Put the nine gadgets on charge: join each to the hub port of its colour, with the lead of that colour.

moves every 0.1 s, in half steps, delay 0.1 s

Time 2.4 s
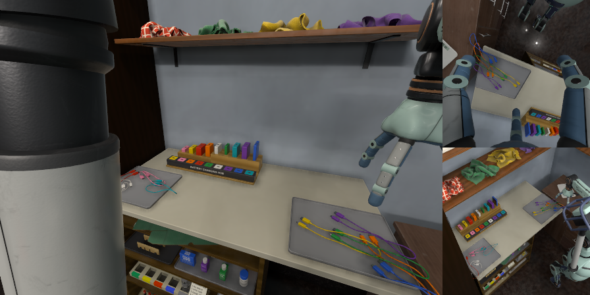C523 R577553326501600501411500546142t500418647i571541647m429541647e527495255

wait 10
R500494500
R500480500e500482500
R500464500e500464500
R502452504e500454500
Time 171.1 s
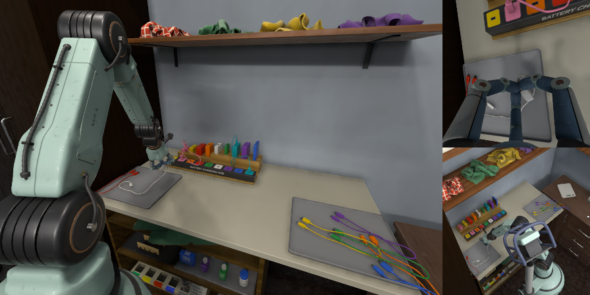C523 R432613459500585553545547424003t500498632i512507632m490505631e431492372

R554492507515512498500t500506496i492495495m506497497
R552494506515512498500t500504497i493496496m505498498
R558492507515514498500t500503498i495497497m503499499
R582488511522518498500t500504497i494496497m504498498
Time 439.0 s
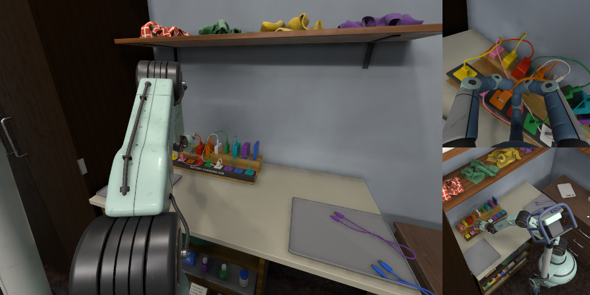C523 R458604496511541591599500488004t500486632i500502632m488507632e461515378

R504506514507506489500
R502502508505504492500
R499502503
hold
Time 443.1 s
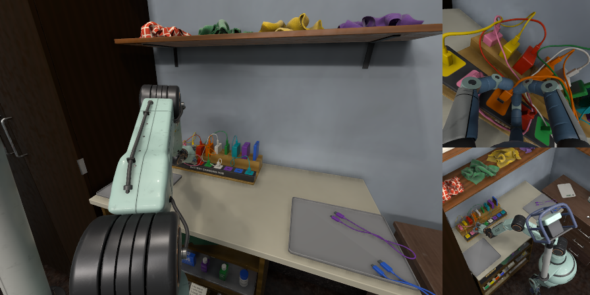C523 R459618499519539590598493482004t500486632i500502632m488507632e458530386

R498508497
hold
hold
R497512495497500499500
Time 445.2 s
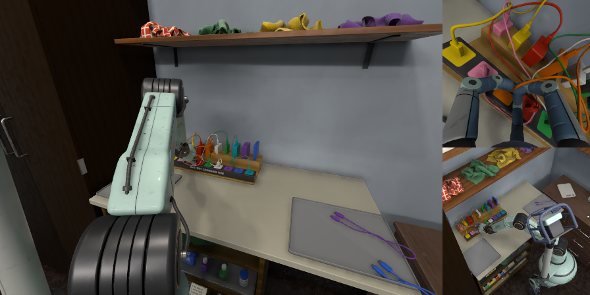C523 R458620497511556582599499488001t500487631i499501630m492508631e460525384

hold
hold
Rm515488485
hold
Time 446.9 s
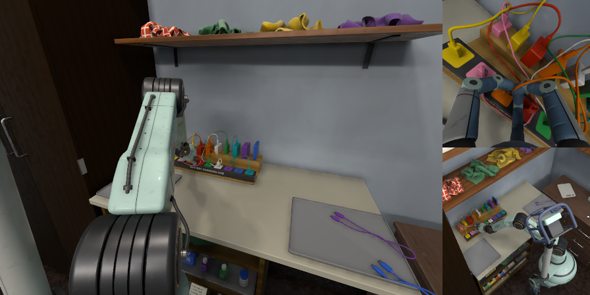C523 R459620497511556582599499488001t500488631i498500630m493508630e461525384

Rt500494502i517509503m492501502
Rt500495502i516509503
Rm495500502
Rt500499500i506503501m498499501
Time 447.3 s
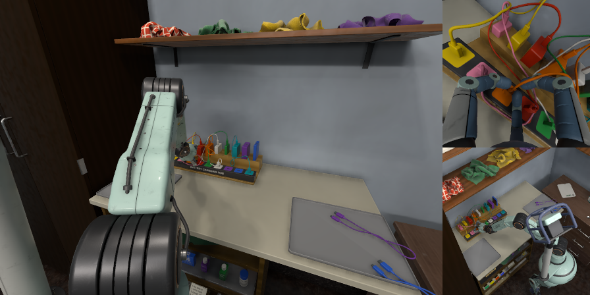C523 R459620497511556582599499488019t500482633i515509632m486509632e461525384

Rt500501500i502501501
R498500497
R497498490i499499501
R495490484i498498500
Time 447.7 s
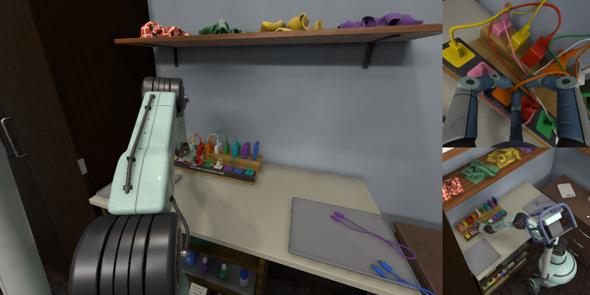C523 R458620497511556582599499488022t500483633i519511633m485509633e461525384

R495484480i497498500
R497476476i497499499
R498474473
R497478476
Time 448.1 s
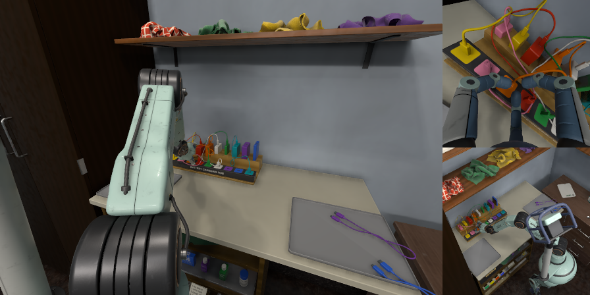C523 R458616492511556582599499488020t500483633i516509633m485509633e460520381

R499486482
R499494491
hold
hold
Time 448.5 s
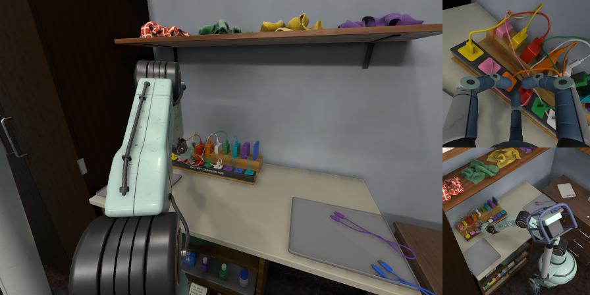C523 R457613489511556582599499488019t500483633i515509633m485509633e460515378

R499494494t500497500i502501500m498501500
R496486486497498499500
R500480477495496496500
R506480468493492492500i501500500
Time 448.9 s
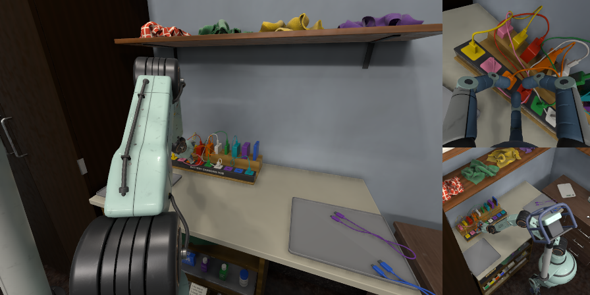C523 R457611487510557581599498489023t500480633i517510633m483509633e460514377

R519478463490488487500
R536478455487482482500
R553482449481476476500
R567486445477472470500
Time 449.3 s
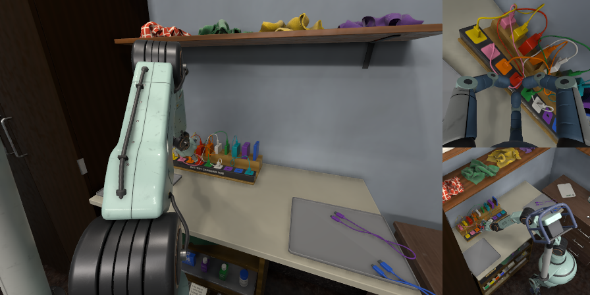C523 R462607477508563577599486501024t500480633i517510633m483510633e464505371

R583492445475466466500
R596498446474462464500
R604502449474458464500
R604506451474458469500
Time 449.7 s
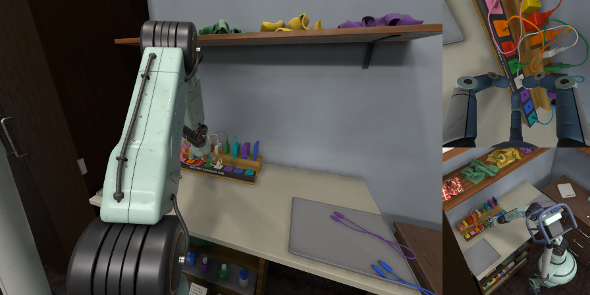C523 R481605465507574567588464531024t500480633i517510633m483510633e473498364

R596506454476462472500
R586506457481466476500
R584506456483464480500
R593506453482458478500
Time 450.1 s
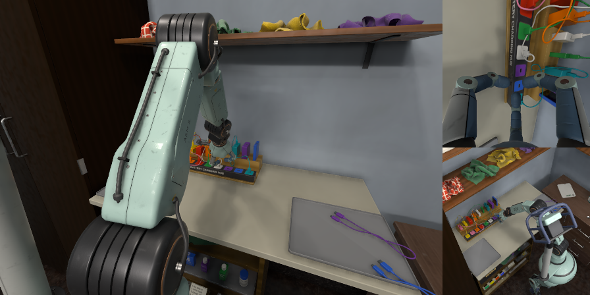C523 R501606455505583556566455560024t500480633i517510633m483510633e482495359

R601506451480454479500
R604506449480452479500
R604506449481452481500
R605504450482450483500
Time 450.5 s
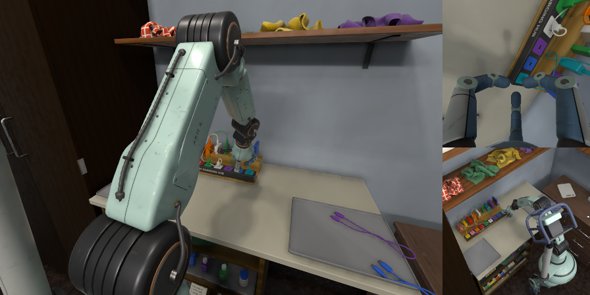C523 R523608444501589545534457584024t500480633i517510633m483510633e492496356

R605504450482448483500
R604504449482448483500
R603504450483450484500
R603506450485448486500
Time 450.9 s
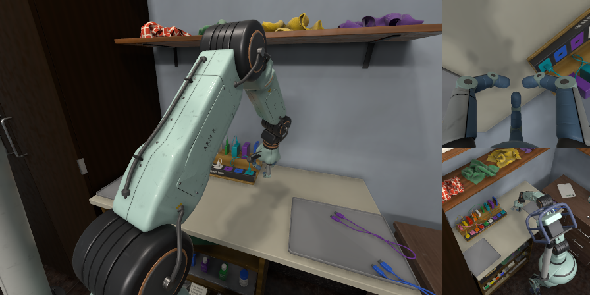C523 R546609432498595532493467594024t500480633i517510633m483510633e504499355

R604506451486446488500
R605504450484446489500
R604504451485446490500
R603506450485446490500
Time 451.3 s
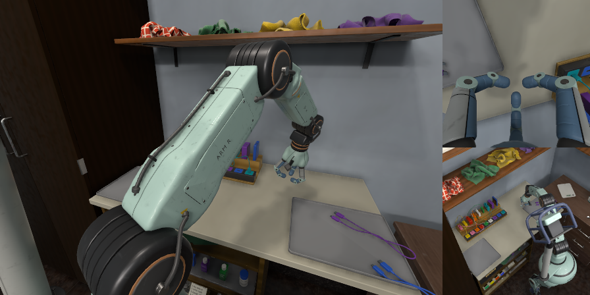C523 R569610421495598520453480586024t500480633i517510633m483510633e516507354

R601506451486448492500
R598508453488450491500
R594514455489454493500
R589518458490462495500
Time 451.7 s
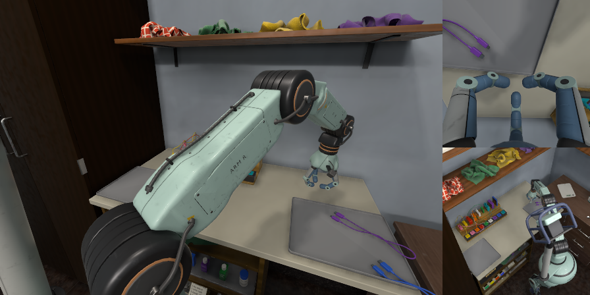C523 R591611409496600508423492563024t500480633i517510633m483510633e528519354

R581524460491472494500
R568528466494480494500
R554528474495486496500
R541528480498494497500
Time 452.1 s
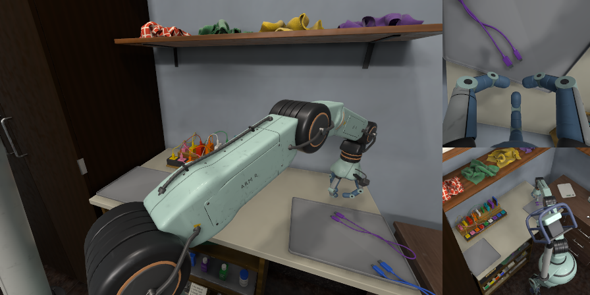C523 R608616401498600501411498546024t500480633i517510633m483510633e538534352

R529524487
R518518491501502497500
R510512494
hold
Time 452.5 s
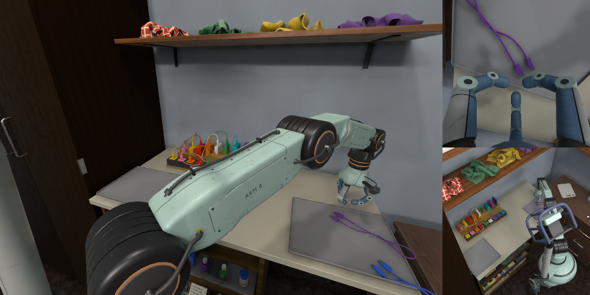C523 R614621398500600500411500545024t500480633i517510633m483510633e542543351

hold
hold
R502516499
R505534497
R509552492
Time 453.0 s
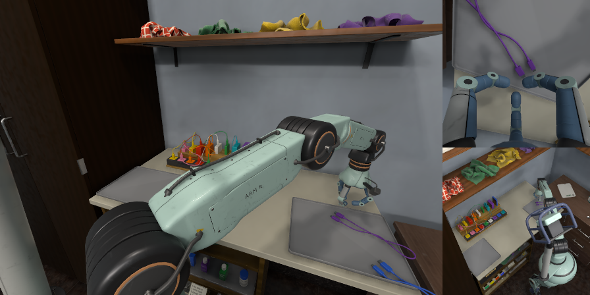C523 R614623398500600500411500545024t500480633i517510633m483510633e543544351

R511560491
R508554493
R503540498
R500526500
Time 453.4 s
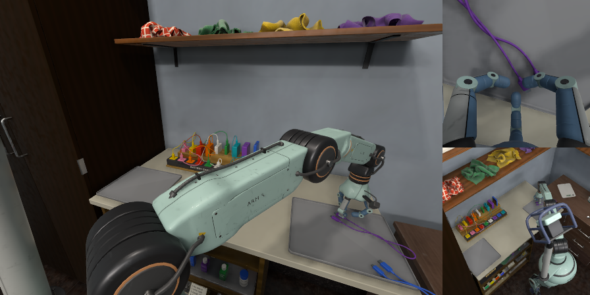C523 R616634396500600500411500545024t500480633i517510633m483510633e545552351

R500516500
R500506500
hold
R500502500
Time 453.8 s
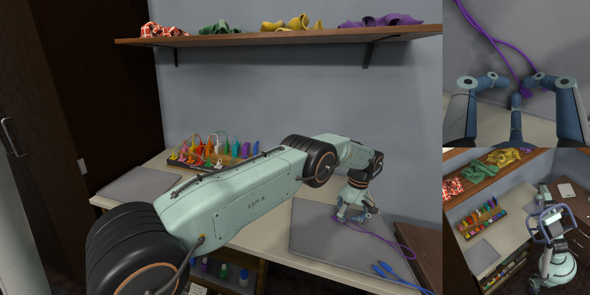C523 R616638396500600500411500545024t500480633i517510632m483510633e545554351

hold
hold
hold
Rt500506500i496498501m505497500
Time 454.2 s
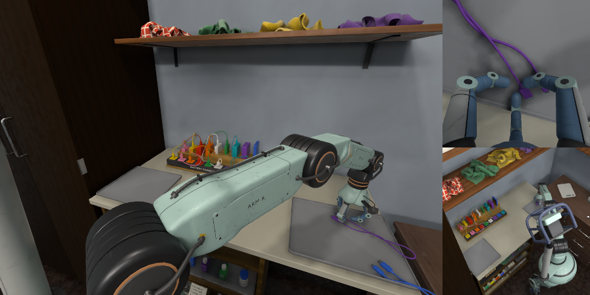C523 R616638396500600500411500545024t500480633i517510632m483510633e545554351

Ri496498500
Ri496498500m505497499
Rt500504499i495498499m505497499
Rt500504500i495498500m501500500
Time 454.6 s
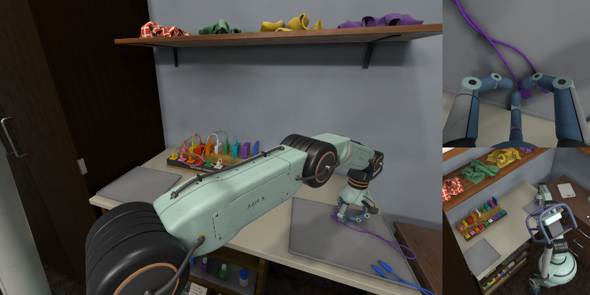C523 R616638396500600500411500545015t500485633i515508633m487507633e545554351

Rt500504500i498499500
Rt500504500i500501499m500501499
Rt500505500i500501499
Rt500505500
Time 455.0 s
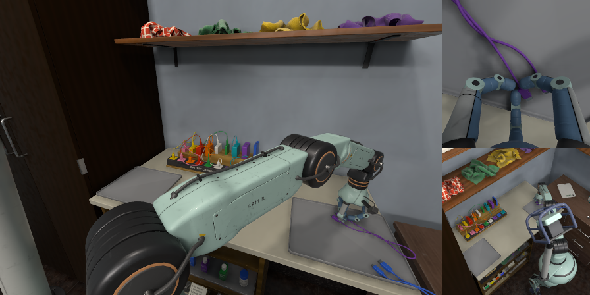C523 R616638396500600500411500545011t500490633i513507633m486507633e545554351

Rt500505500
Rt500505500
Rt500501499m502500499
Rt500503497i495498497m506497497
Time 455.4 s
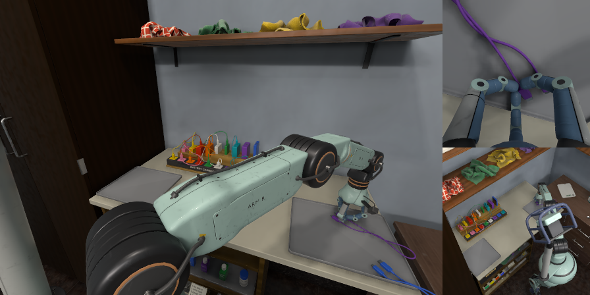C523 R616638396500600500411500545008t500496633i514507633m486507633e545554351

Rt500505496i491495495m509495495
Rt500506496i490494494m510495494
hold
R500498500
